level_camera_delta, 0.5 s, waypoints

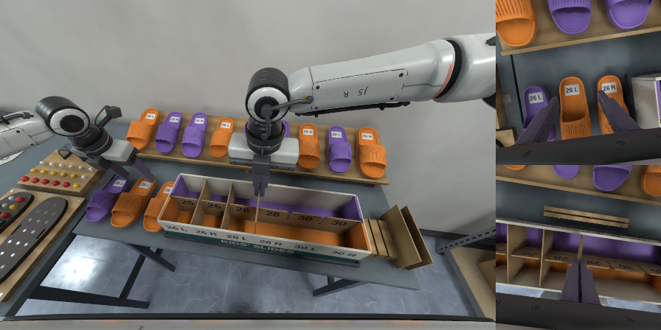R 30 398 249, 0 100 0, 99 0 -15, 2. L -348 463 341, 3 99 17, 99 0 -15, 77. Base. Head 0 50. Camera 551, 0 77 64, 100 0 0

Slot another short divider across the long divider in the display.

R500573501500500501512 L500500500 B500500500 E500500
